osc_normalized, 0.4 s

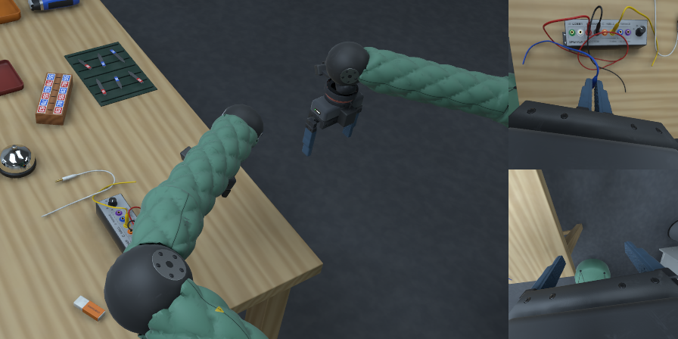R 836 -203 161, 0 0 -100, 0 -100 0, 110. L 877 124 107, 12 38 -92, 95 -32 0, 7. Camera 83 742 1214, 51 -50 -70, -60 -79 12

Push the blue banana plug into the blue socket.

[0.000, 0.001, 0.000, 0.000, 0.000, 0.000, -1.00, 0.263, 0.193, -0.010, 0.408, -0.113, 0.174, 1.00]
